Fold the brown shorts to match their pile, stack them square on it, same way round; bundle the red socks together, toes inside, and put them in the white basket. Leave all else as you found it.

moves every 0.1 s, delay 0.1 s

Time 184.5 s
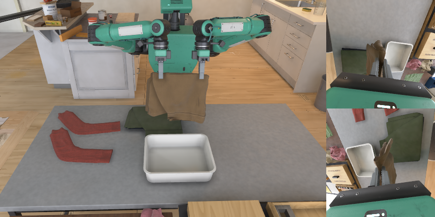C533 R493626509500597475498525597007e418593566 L540625509501597474502474404011e622582571

B488450500
B490459500
B493470500
B496481500
hold
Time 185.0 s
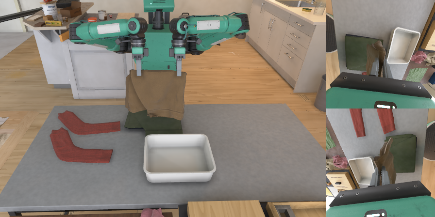C533 R470625515501597475498525597007e393593572 L517625515501596474502474404011e598582577

hold
hold
hold
hold
hold
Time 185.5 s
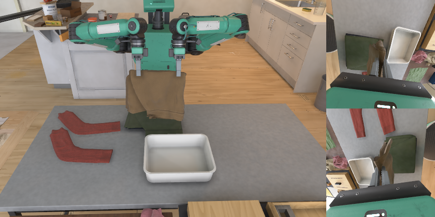C533 R471626514500597475498525597007e392593572 L517625515501597474502474404011e596582578

hold
hold
hold
hold
hold
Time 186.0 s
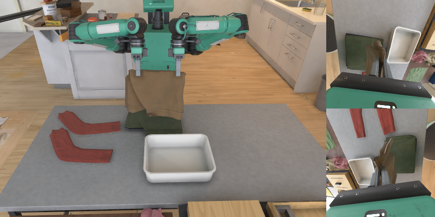C533 R470626514500597475498525597007e391593573 L517625515501597474502474404011e596582578

hold
hold
hold
hold
hold
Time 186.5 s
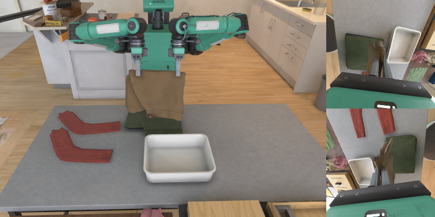C533 R470626514500597475498525597007e391593573 L517625515501597474502474404011e596582578

hold
hold
hold
hold
hold
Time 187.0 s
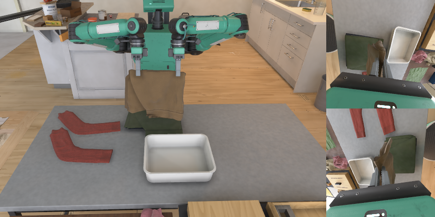C533 R470626514500597475498525597007e391593573 L517625515501597474502474404011e596582578

hold
hold
hold
hold
hold
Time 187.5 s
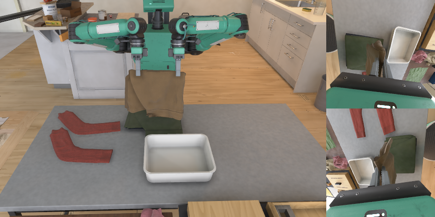C533 R470626515500597475498525597007e391593573 L517625515501597474502474404011e596582578

hold
hold
hold
hold
hold
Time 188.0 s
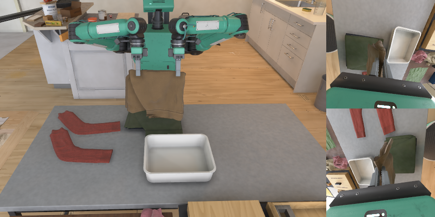C533 R470626514500597475498525597007e391593573 L517625515501597474502474404011e596582578

hold
hold
hold
hold
hold
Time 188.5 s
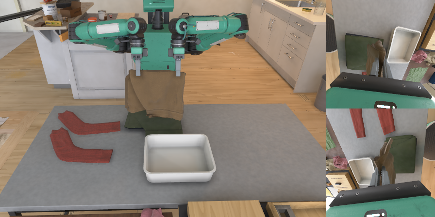C533 R470626514500597475498525597007e391593573 L517625515501597474502474404011e596582578

hold
R500499499 L500499499
R500499497 L500499497
R499499494 L500499494
R499499491 L500499492
R499499489 L500499489
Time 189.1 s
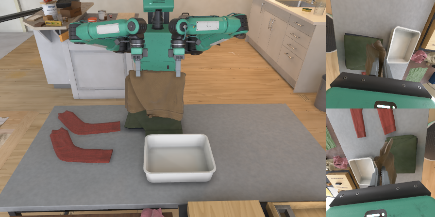C533 R470626513500597475498525597007e392593572 L517625513501597474502474403011e595583577

R500499487 L500499487
R500500485 L500500486
R500501485499499500500 L500501486
R499501485 L500501486500499500500
R499501486 L500501487
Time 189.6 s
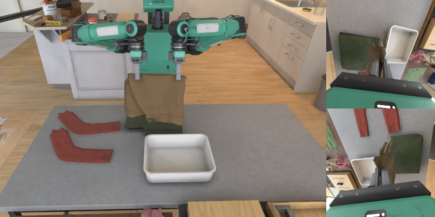C533 R470626505501597475498525597007e396594570 L517626506501597474502474403011e592585574

R499501486 L500501486e491502495
R500501485 L500502486
R500502485 L500502486
R499503486 L500503487
R500504486 L501504487
